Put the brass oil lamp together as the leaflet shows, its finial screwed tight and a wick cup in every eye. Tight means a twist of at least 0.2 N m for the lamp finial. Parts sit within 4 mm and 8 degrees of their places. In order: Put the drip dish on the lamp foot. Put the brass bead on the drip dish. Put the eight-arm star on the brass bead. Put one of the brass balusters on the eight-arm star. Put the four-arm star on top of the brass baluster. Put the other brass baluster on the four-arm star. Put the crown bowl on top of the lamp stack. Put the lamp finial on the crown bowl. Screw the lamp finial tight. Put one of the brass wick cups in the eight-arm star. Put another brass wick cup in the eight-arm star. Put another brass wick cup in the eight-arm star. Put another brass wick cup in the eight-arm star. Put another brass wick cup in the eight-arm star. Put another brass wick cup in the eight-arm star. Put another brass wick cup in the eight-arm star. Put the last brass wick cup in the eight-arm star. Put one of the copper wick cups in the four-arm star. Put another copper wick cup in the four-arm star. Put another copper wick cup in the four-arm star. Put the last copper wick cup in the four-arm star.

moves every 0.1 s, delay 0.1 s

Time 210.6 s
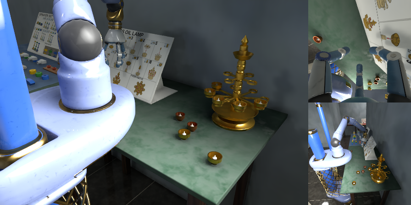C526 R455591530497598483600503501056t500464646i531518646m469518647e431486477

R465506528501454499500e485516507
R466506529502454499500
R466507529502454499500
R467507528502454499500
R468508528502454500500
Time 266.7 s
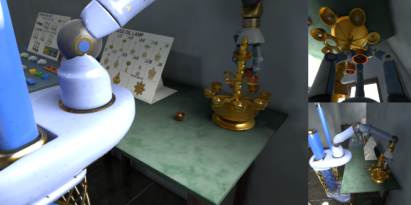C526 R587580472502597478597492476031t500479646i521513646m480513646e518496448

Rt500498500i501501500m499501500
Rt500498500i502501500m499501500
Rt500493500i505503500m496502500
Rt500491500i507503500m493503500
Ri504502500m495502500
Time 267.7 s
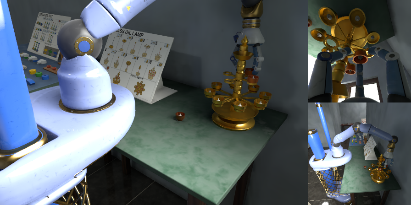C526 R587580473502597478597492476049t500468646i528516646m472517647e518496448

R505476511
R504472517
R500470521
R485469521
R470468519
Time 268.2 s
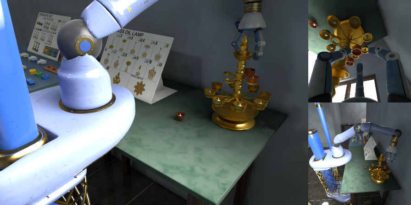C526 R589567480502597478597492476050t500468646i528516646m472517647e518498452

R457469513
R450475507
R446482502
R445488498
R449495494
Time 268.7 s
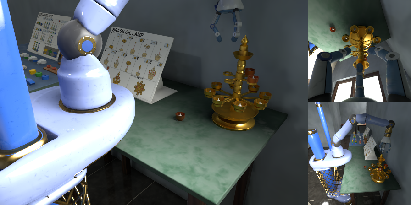C526 R566553486503597478597491476050t500468646i528517646m472517647e502479449

R456501492
R465505491
R474507492
R483507494
R491505496500500501500
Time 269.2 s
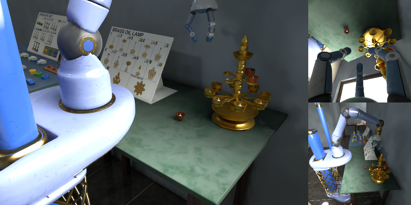C526 R545554482503597477597491476050t500468646i528517646m472517647e487467442

R496502498
hold
hold
hold
B500503500
B501510500
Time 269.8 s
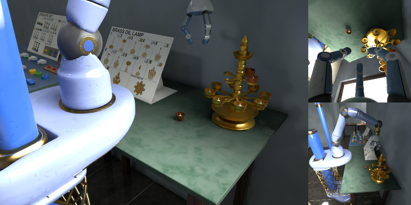C526 R542555481503597477597492476050t500468646i528517646m472517647e486466442

B501519500
B501529500
B501538500
B502544500
B502549500
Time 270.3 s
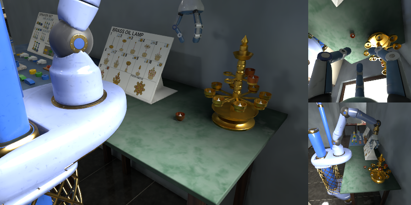C526 R533555488502597477597492476050t500468646i528517646m472517647e476466449

B502551500
B502551500
B502549500
B501544500
B501537500
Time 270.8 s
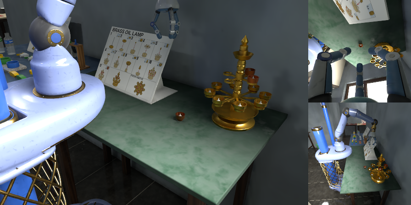C526 R512555505503597477597492476050t500468646i528517646m472517647e456466466

B501529500
B501519500
B500509500
hold
hold
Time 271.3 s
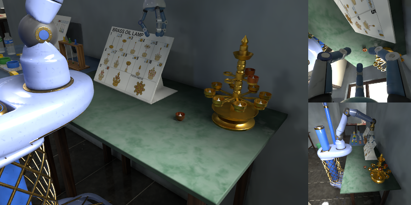C526 R502555514503597477597492476050t500468646i528517646m472517647e445466474

R500500500
hold
hold
R496501503
R490502508
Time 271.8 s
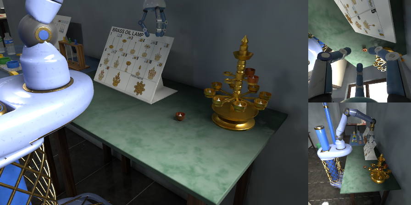C526 R502555513503597477597492476050t500468646i528517646m472517647e445466474

R480504516501500499500
R470507522502501498500
R460509528502502498500
R454511533503502498500
R451512535503501497500
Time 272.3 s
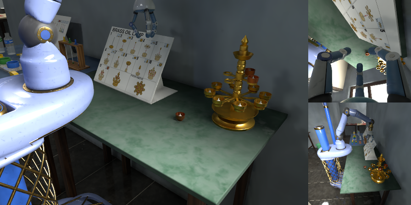C526 R489558523505598479596490475050t500468646i528517646m472517647e441465476

R449513535503501497500
R449513535503502497500
R450513535503502497500
R451514535503501498500
R451514535503501498500
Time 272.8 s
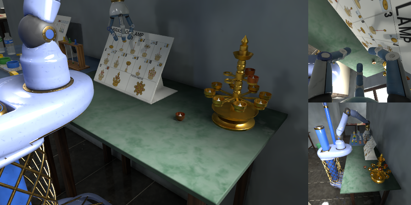C526 R463565541510598483595485471050t500468646i528517646m472517647e433466484

R452515536503501498500
R452515537503502498500
R453516538503502498500e489517529
R455517540503501497500e488521531
R458518542503501497500
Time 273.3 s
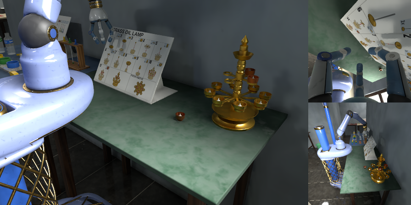C526 R437573561514598487593482468050t500468646i528517646m472517647e426473498

R461520544503501498500
R468523546503501498500
R477527548503501498500
R491531546502500498500
R505536540502500498500
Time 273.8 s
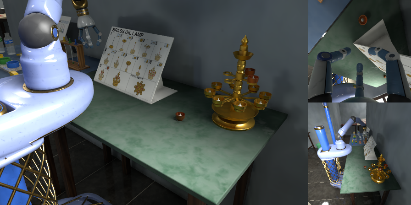C526 R418585585519598490591479465050t500468646i528517646m472517647e417492518

R516539530
R519540520502500499500
R517536511
R512529505
R507520501
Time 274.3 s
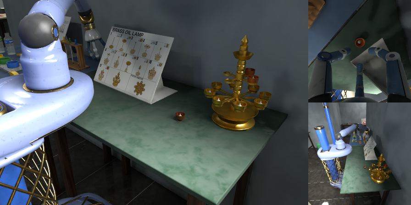C526 R423605599521597490590477464050t500468646i528517646m472517647e416515529

R503513500
R502506500
hold
hold
hold
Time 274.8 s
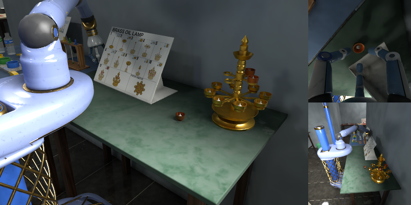C526 R425611600521597491590477464050t500468646i528517646m472517647e417518530

R501503500
R502507501
R502513501
R502518501
R502518500
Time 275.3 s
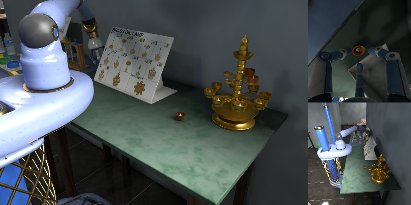C526 R426615600521597491590477464050t500468646i528517646m472517647e417521531

R502516499
R501510499
R500506500
hold
hold
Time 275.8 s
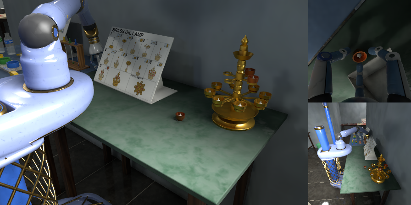C526 R427622600521597491590477464050t500468646i528517646m472517647e417525532

R501500500
hold
Rt500502500i498499500m502498500
Rt500504500i496498500m504497500
hold
Rt500504500i496498500m504498500
Rt500504500i496498500m504498500
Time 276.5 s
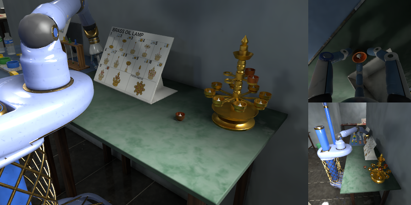C526 R427622600521597491590478464042t500471646i525515646m475514647e417526532

Rt500504500i496498500m504498500
Rt500504500i496497500m504498500
Rt500504500i496497500m504498500
Rt500499500i496497500m500500499
Rt500504498i494496497m507496497
Rt500510495i487493493m514491493
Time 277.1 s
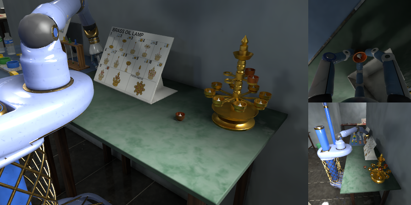C526 R427622600521597491590478464033t500475647i521512647m479513647e417526532

Rt500512496i488493494
R500499500t500511496
R500494500i490494495
R499487499
R495477498
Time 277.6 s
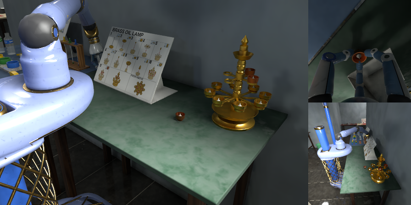C526 R427621600521597491590477464030t500476646i519511646m480511646e417525532

R489468495e499474494
R482459489t500511496i489494495e497462488
R478454480500501500500t500512495i488493494m514491493e494454484
R482453470499502500500t500513494i486492493m516490492
R491456462499503500500t500515494i485491492m518488491
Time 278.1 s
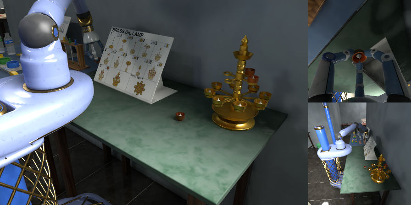C526 R420603595521597492590478463030t500476646i519511646m480511646e415508527

R506461457499504500500
R518466454499505501500
R527472454499505501500
R534476455499506500500
R539480457498506500500
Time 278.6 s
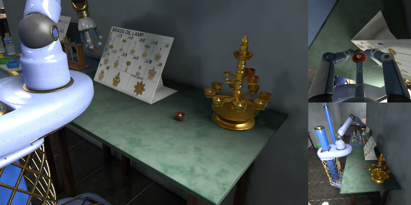C526 R424584573520598492588478457030t500476646i519511645m480511646e418481508

R542482459498506500500
R545484460499506500500
R546486461499506500500
R548487463499506500500e515487474
R549488464499506500500
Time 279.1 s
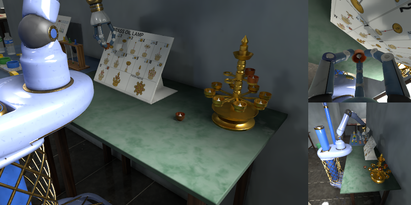C526 R446574551519598489583478449030t500476646i519511645m480511646e425468491

R549489465499506500500
R549490466499506500500
R550491467499506499500m516487491
R551491467499506499500
R551492467499506500500
